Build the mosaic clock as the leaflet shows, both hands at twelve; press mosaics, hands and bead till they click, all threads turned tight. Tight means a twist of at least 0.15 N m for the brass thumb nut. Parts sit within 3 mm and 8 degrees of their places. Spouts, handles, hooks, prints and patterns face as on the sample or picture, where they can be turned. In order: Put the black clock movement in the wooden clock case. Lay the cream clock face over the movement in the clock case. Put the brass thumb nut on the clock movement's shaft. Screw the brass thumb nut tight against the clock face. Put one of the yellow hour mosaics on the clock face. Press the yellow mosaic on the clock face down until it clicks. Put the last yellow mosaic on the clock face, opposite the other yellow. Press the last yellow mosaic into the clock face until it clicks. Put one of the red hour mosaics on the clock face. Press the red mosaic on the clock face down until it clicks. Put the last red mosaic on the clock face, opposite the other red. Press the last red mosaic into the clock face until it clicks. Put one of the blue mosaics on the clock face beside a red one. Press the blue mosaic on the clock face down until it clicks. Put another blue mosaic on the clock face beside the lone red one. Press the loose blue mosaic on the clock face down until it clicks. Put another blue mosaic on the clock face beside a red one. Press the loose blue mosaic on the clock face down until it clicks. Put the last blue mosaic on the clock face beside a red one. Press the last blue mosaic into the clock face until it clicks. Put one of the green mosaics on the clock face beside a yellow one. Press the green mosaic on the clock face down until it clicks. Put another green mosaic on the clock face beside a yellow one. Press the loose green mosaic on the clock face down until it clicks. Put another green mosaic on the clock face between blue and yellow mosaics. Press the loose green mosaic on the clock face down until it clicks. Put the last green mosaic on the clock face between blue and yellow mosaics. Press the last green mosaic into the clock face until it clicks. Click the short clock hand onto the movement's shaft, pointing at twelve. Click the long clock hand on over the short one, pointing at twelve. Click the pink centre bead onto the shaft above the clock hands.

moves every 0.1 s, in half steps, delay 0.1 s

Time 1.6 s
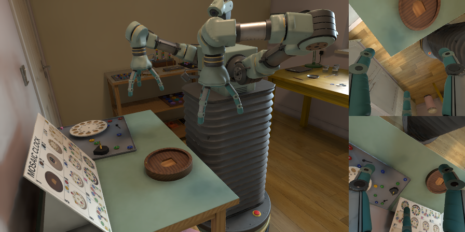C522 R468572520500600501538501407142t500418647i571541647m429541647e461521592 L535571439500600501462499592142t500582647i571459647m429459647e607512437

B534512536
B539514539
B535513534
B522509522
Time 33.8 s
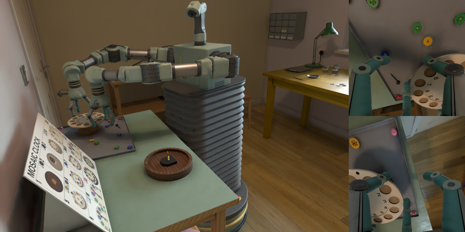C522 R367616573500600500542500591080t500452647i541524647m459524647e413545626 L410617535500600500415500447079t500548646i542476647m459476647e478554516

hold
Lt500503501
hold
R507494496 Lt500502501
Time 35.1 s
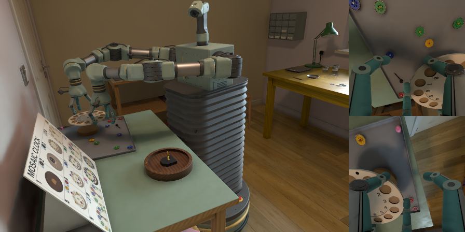C522 R370613570500600500542500591080t500452646i541524647m459524647e416544624 L413614533500600500415500447080t500548647i542476647m458476647e481552514

hold
hold
Lm499500500
hold
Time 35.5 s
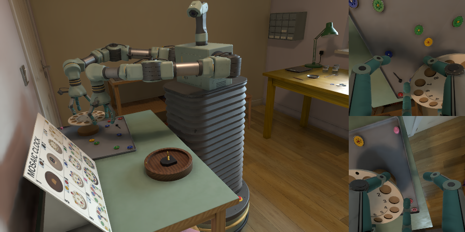C522 R369614571500600500542500591080t500452646i541524647m459524647e416544624 L412614534500600500415500447080t500548647i542476647m458476647e480552515

hold
Rt500498501
hold
hold
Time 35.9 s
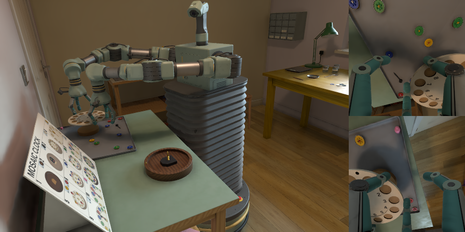C522 R369614571500600500542500591080t500452647i541524647m459524647e416544624 L412614533500600500415500447080t500548647i542476647m458476647e480552515

Rt500499500 Lt500501500
hold
R510496494 L506496500
R513496491 L509496498
R519496486 L515496492
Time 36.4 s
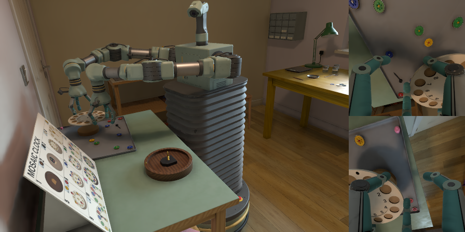C522 R369614571500600500542500591080t500452647i541524647m459524647e416544624 L412614533500600500415500447080t500548647i542476647m458476647e480552515

R527494482t500498499 L524496487
R536494474 L533496480
R545494466 L540496473
R551496458 L549494465
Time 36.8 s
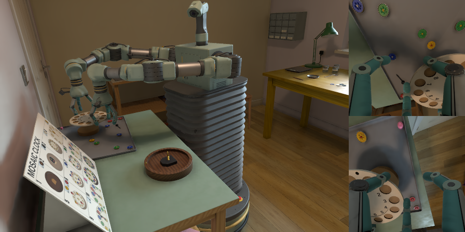C522 R373614568500600500542500591080t500452646i541524647m459524647e416543624 L415614531500600500415500447080t500548647i542476647m458476647e482551509

R559496451 L557494458500500500500
R563496448500496500500t500499500 L562496456t500502500
R567496446 L565496453
R568496444500494500500 L565496453500500500500m501500500
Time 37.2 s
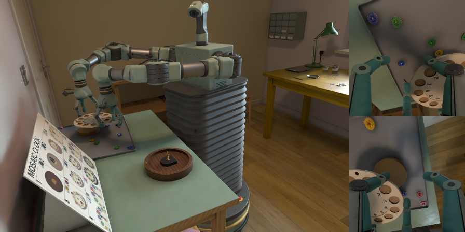C522 R381614561500600500542500591080t500452646i541524647m459524647e416542622 L424614524500600500415500447080t500548647i542476647m458476647e487550497

R569496442 L567496452500498500500
R569494442 L567496452
R569494442499494498500t500499501 L567496452501498502500
R569496442 L569496451501498502500
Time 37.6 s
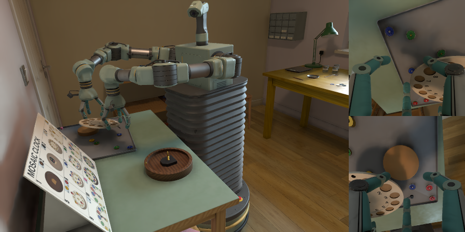C522 R391614553500600500540500592080t500452646i541524647m459524647e416542618 L434614516500600500416500445080t500548647i542476647m459476647e495549484

R568496441499494498500 L570496452
R568496441500494500500 L568496454500498500500
R568496441500494500500 L568496454500498500500
R569496442500492500500 L568496454500496500500
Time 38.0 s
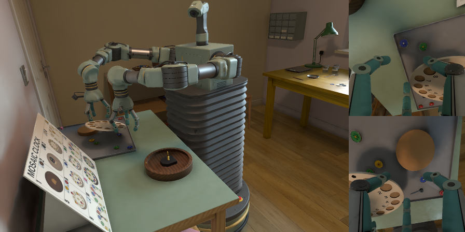C522 R400614544500600500538500592080t500452647i541524647m459524647e417541612 L445614508500600500417500444080t500548647i542476647m459476647e504549474

R569498442 L568496454
R569496442499492498500 L568496454500496500500
R568496441499492498500 L568496454
R568496441 L568496454500496500500
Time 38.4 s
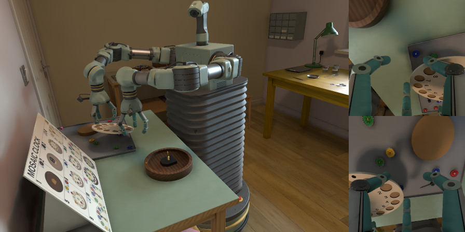C522 R410614535500600500536500593080t500452647i541524647m459524647e419541605 L455614501500600500419500441080t500548647i542476647m459476647e514549465

R566498442500492500500t500498499 L567496455500496500500
R566498442500492500500 L567496455500496500500
R566496442500492500500 L567496455500496500500
R566496442499492498500 L567496455
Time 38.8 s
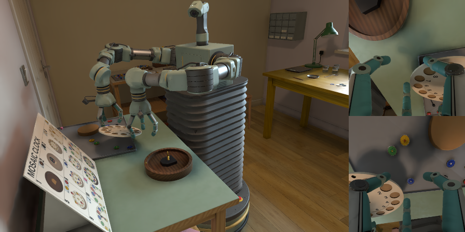C522 R420614526500600501533500595080t500452646i541524647m459524647e421541596 L466614493500600500421500439080t500548647i542476647m459476647e525549458

R568496444499492498500t500498500 L567496455500496500500
R568496444499492498500 L567496455
R568496444 L567496455500496500500
R566496442500492500500 L567496455
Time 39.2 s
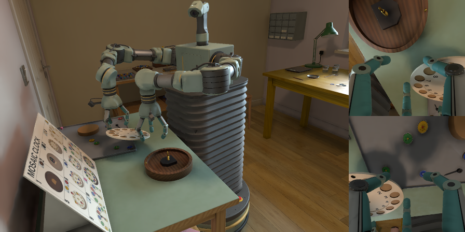C522 R430614516500600500530500595080t500452646i541524647m459524647e425541587 L477614485500600500423500436080t500548647i542476647m459476647e537549453

R566498442 L565494456500496500500
R566498442499492498500t500498501 L565496456
R566498445499492498500 L565496456500496500500
R567496446 L565496456
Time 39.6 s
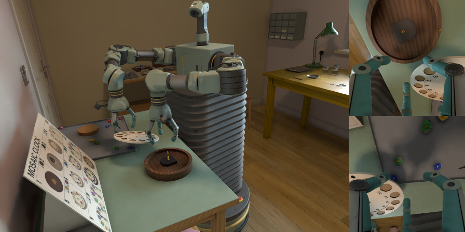C522 R439614507500600501527499596080t500452647i541524647m459524647e431542577 L488614477500600501425500434080t500548647i542476647m459476647e550549449

R567496446499492498500 L565494456498498501500
R569496445 L565494456498498501500
R568496444499494498500t500499500 L564496455498498501500
R567496446500494500500 L564496455500498500500
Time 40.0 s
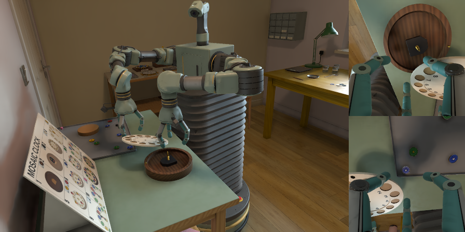C522 R449614498500600501525499597080t500451647i541524647m459524647e437542568 L498614470500600500426500432080t500548647i542476647m459476647e563549447

R567496446500494500500 L564496455500498500500
R566498448500494500500 L562496456
R564498449499494498500 L561496457500498500500
R560498453 L558498460
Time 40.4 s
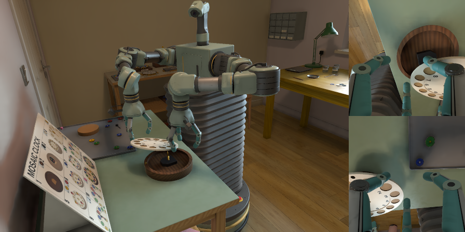C522 R459614489500600501523499597080t500452647i541524647m459524647e446543559 L509614462500600501428500431080t500548647i542476647m459476647e576550447

R558498457 L552498462
R552500462497496500500 L546500468
R545502469 L539500471497500500500
R536506477t500499499 L530504479
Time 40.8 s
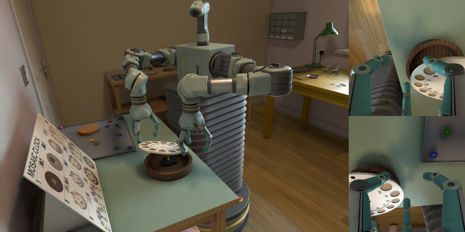C522 R467614482500600500522500598080t500452647i541524647m459524647e455545552 L517615455500600501429501430080t500548647i542476647m459476647e586551449

R527508485500496500500 L521506487
R518508493 L512506495
R511506498t500499500 L504504499
L501502502
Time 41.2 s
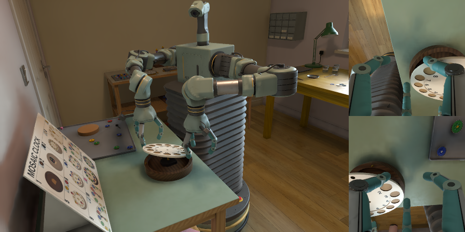C522 R471616479500600501521500598080t500452646i541524647m459524647e459547549 L521616453500600500429500429080t500548647i542476647m459476647e591552449

hold
hold
hold
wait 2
Rt500498501
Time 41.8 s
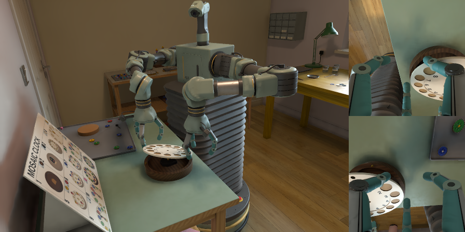C522 R471616479500600500521500598080t500452646i541524647m459524647e460547548 L521617452500600500429500429080t500548647i542476647m459476647e591553450

hold
hold
R505498506499500498500 L497496503500504500500
R507500508499502498500 L497498503500506500500
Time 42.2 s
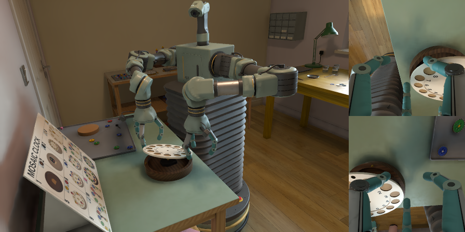C522 R471616479500600500521500598080t500452647i541524647m459524647e460547548 L521617452500600500429500429080t500548647i542476647m459476647e591553450

R508504509 L495502504
R507508508500502500500 L495508504
R505512506 L498512504
R505514503 L498514504500504503500
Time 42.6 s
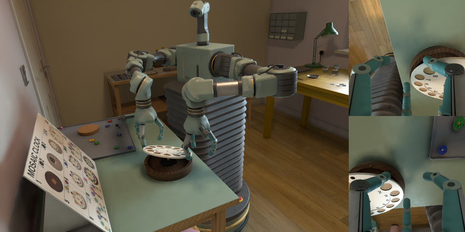C522 R471617480500600500523500597080t500452647i541524647m459524647e459547549 L521617452501600500428500431080t500548647i542476647m459476647e590553449

R505516503 L498514504t500502500
R505516503 L498514504
R505512503 L498512504500502500500
R505508503 L498508504
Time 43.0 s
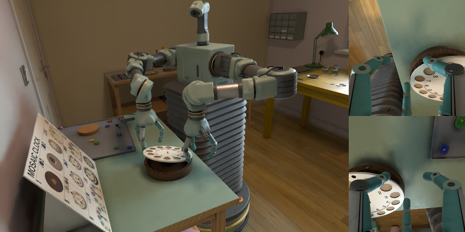C522 R471620480500600500523500597080t500452647i541524647m459524647e459549549 L521620452500600500427500431080t500548647i542476647m459476647e591554449

hold
Rt500499499
hold
L498496504
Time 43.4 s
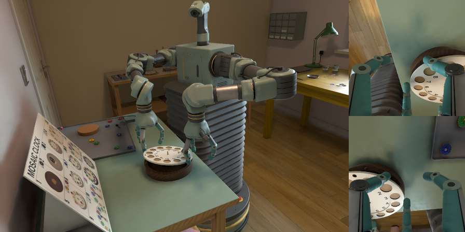C522 R471621480500600501523500597080t500452646i541524647m459524647e459550549 L521622452500600500427500431080t500548647i542476647m459476647e590554449

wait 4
Rt500498501
hold
hold
R504498502 L498498504
R504502502 L498500504
R503506500 L498504504
R503510500 L498508504
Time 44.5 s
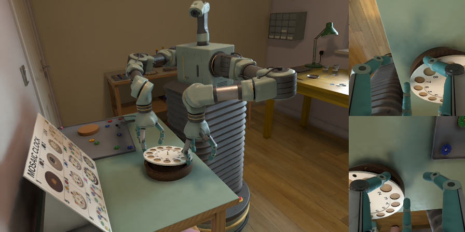C522 R471622480500600501523500597080t500452647i541524647m459524647e459550548 L521622452500600500427500431080t500548647i542476647m459476647e590554449

R503512503 L498512504
R503514503 L498512504
R503512503 L498512504
R504512502 L498510504
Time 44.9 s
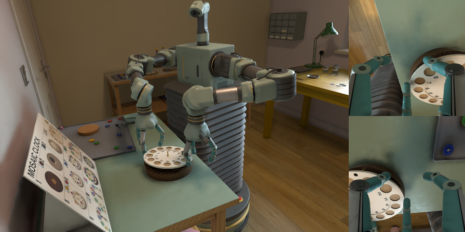C522 R471624480500600501523500597080t500452647i541524647m459524647e459552548 L521624452500600500427500431080t500548647i542476647m459476647e590555449

R504512502 L498512504
R505512503 L498510504
R504508505 L498508504
R504506505 L498504504
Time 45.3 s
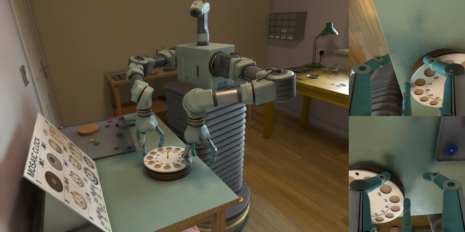C522 R471626480500600500523500597080t500452647i541524647m459524647e459554548 L520627452500600500427500431080t500548647i542476647m459476647e590556449

hold
Rt500499499
hold
Lt500501501
hold
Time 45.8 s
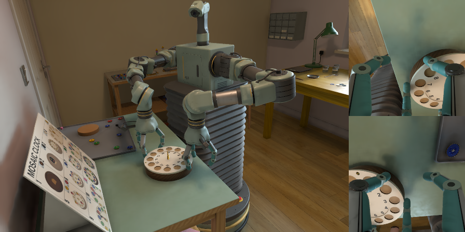C522 R471627480500600500523500597080t500452646i541524647m459524647e459554548 L520628452500600500427500431080t500548647i542476647m459476647e590556449

hold
R500496506 L503496503
R495494507t500499501 L507494499
R489482512 L513482497t500501500
R485470513 L516470494t500501499
R486462512 L514462495t500500499
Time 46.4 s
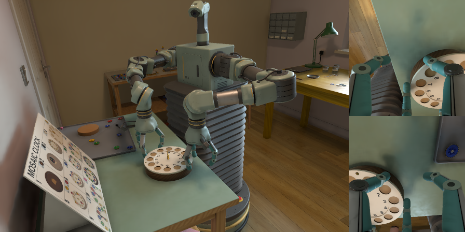C522 R470627480500600500523500597081t500451647i541524647m459524647e458554549 L521627451500600500427500432080t500549647i542476647m459476647e591556449

R494464508t500501500 L509464498t500499499
L504476502t500499500
R501486504
hold
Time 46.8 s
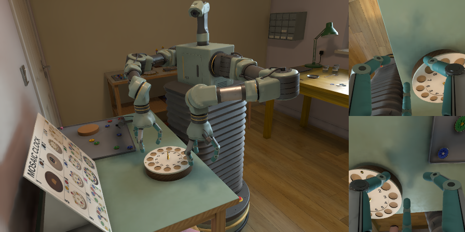C522 R469622481500600500522500597080t500451647i541524647m459524647e457550550 L523622451500600500427500432080t500548646i542476647m459476647e593555450

hold
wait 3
R498498504 L498496504
R497498505 L497496505
hold
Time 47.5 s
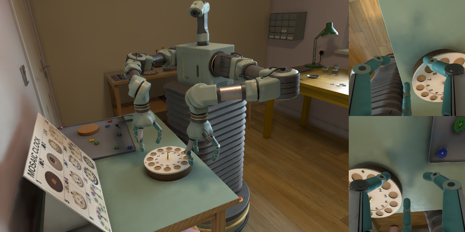C522 R469621481500600500522500597080t500452647i541524647m459524647e457550550 L523622451500600500427500432080t500548647i542476647m459476647e593555450

hold
R500498506
hold
hold
R500486503
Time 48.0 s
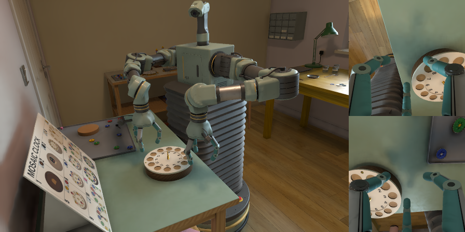C522 R468621482500600500522500597080t500452647i541524647m459524647e456550550 L522622451500600500427500432080t500548647i542476647m459476647e593555450

R501474504
R501462504
R501462504
R501472504
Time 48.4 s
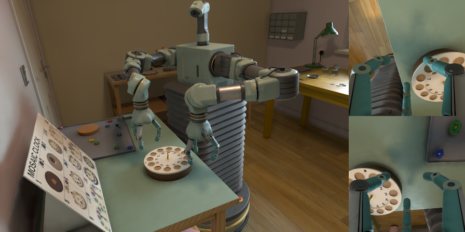C522 R468618482500600500522500597080t500452647i541524647m459524647e456548550 L522622451500600500427500432080t500548647i542476647m459476647e593555450

hold
hold
hold
hold
B500500503
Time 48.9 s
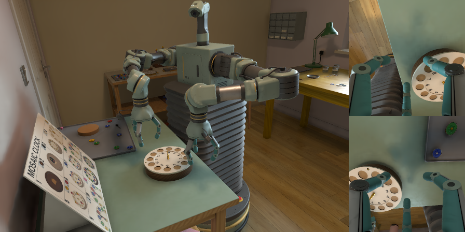C522 R468615482500600500522500597080t500452647i541524647m459524647e456546551 L522622451500600500427500432080t500548647i542476647m459476647e593555450

B501501511
B502502523
B502503535
B503504547
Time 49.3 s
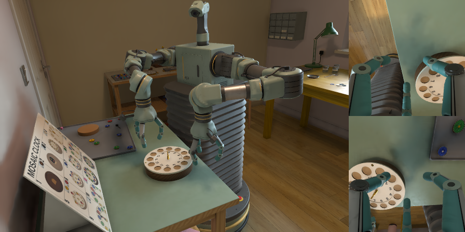C522 R473615478500600500518500598080t500452647i541524647m459524647e457546547 L528622450500600500430500429080t500548647i542476647m459476647e597555451

R503496503 B503505557
B504506566
B504507573
B505507578
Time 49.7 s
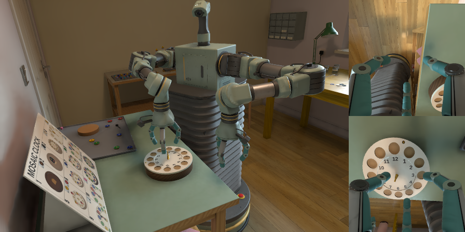C522 R493615464500600500501500600080t500452647i541524647m459524647e465546532 L552622446500600500443500418080t500548647i542476647m459476647e618555458

B505507581
B505507582
B505508581
B504507577
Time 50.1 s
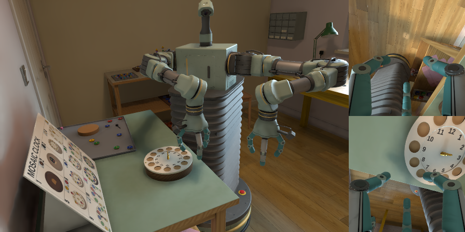C522 R523615452500600500478500598080t500452647i541524647m459524647e480546511 L585622448500600500463500407080t500548647i542476647m459476647e646555474

B504507572
B504506565
B504505557
B503504546
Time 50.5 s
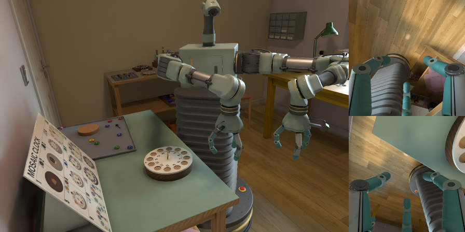C522 R551615447500600500459500591080t500452647i541524647m459524647e498546496 L613622455500600500483500401080t500548647i542476647m459476647e668555494

B502503535
B501502523
hold
hold
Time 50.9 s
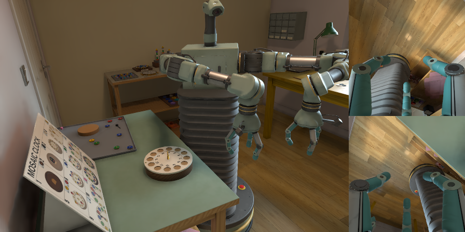C522 R564615447500600500451500587080t500452647i541524647m459524647e508546490 L625622461500600500492500400080t500548647i542476647m459476647e677555507

hold
hold
hold
hold
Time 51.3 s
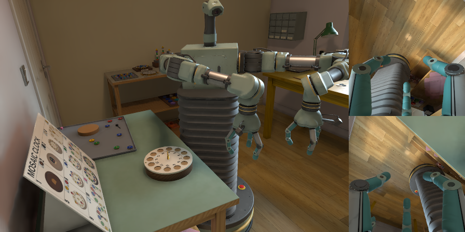C522 R564615447500600500451500587080t500452647i541524647m459524647e508546490 L624622460500600500492500400080t500548647i542476647m459476647e677555507

hold
hold
hold
R491498505t500508496i494496495m507496495 L496496501
R484498509500498500500t500512491i490494490m510494490 L491496502
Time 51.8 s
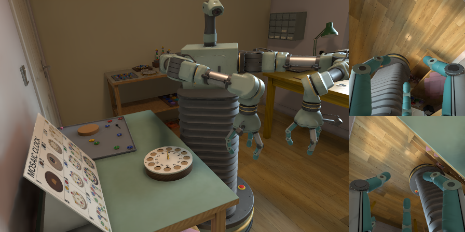C522 R564615447500600500451500587080t500452647i541524647m459524647e508546490 L625622461500600500492500400080t500548647i542476647m459476647e677555507

R462498514500496500500t500512490i489493488m511494489 L484496500
R438498523500494500500t500512490i489494491m510494491 L476496500501498502500
R403498535500492500500t500509494i490494495m510494495 L467496499
R377500544500490500500i497498498m505497497 L462496499
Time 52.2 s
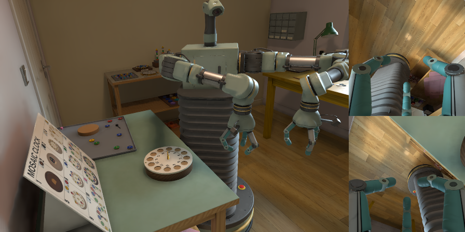C522 R558616449499600500449500586047t500469635i527515634m473516635e503545489 L622622460499600501492501400080t500548647i542476647m459476647e676555505

R355500550500488500500t500503499i496498499 L459496499500498503500
R343500555500488500500t500503499m502499499 L456496498501498504500
R339500556500486500500t500495503i495497498m505497498 L458496497501496504500
R339500559502484499500t500500501i499499500m502499500 L458496497501496504500
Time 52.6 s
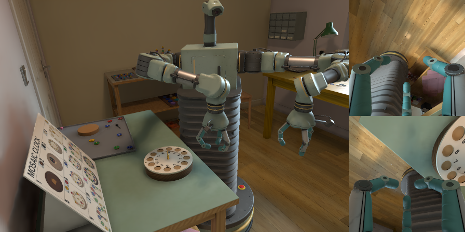C522 R535616456500600500444500583037t500474633i522513633m477513633e479542491 L616621460498600501493501400080t500548647i542476647m459476647e673555502

R337500557500482500500t500503499 L458496497501496504500
R337500557501482502500 L456496498502496506500
R337502557501480502500 L456496498502496506500
R337502557501480502500 L458496497502496506500
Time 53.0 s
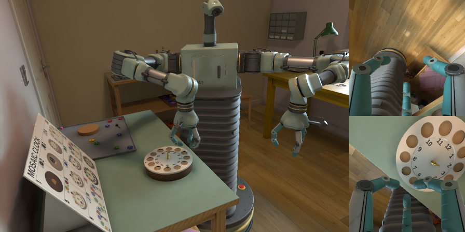C522 R508616465500600499436500577033t500475633i521512633m479512633e453539500 L609621459495600502496502400080t500548647i542476647m459476647e670555497

R337502557500478500500 L458496497502496506500
R337500557500478500500 L458496497502496506500
R337500557500478500500 L456496498502494506500
R336500556501478502500 L458496497502494506500
